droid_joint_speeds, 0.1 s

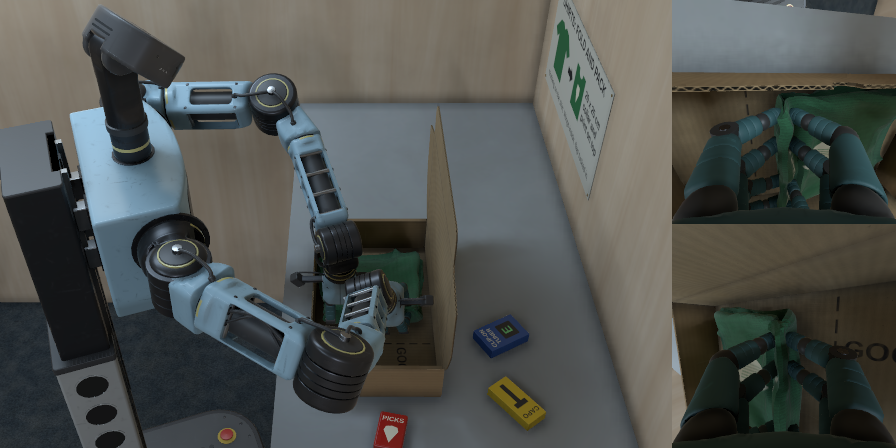R joints 88 60 -117 120 -130 33 15, 476 -140 48, 45 40 -80, -29 -78 -56, 2, tips 18 -11 129, 19 7 128, -19 9 129, -19 -10 129. L joints 96 -14 -115 80 -83 75 162, 371 -101 48, 6 16 -99, 34 93 17, 3, tips 18 11 128, 19 -8 128, -19 -9 128, -19 11 129. Torso joints 686. Base. Camera 6 -1123 1222, 25 71 -66, 94 -34 -1

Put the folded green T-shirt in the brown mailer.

[-0.06, 0.11, -0.03, 0.00, -0.03, -0.11, -0.07, 1.00, 0.000, 0.000, 0.000, 0.000, 0.000, 0.000, 0.000, 0.000, 0.000, 0.000, 0.000, 0.000, -0.05, -0.17, -0.04, -0.15, -0.02, 0.03, 0.07, 1.00, 0.000, 0.000, 0.000, 0.000, 0.000, 0.000, 0.000, 0.000, 0.000, 0.000, 0.000, 0.000, 0.000, 0.000, 0.000, 0.00]
